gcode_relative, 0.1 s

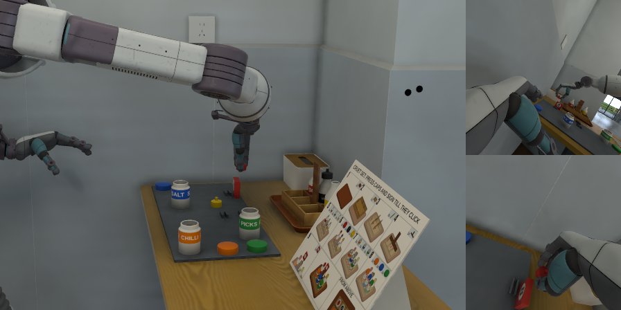R 815 -169 108, 3 4 -100, 73 68 5, 23, tips 22 36 153, 34 78 154, 8 81 155. L 372 115 139, 35 -85 -38, -92 -25 -29, 119, tips 21 14 152, 30 -130 154, 6 -130 154. Base. Camera -662 -1641 672, 68 69 -25, 72 -69 2

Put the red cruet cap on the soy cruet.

T1 G91 G1 X9.0 Y-20.4 Z5.8 A0.5 B-0.5 C0.1 S8.5
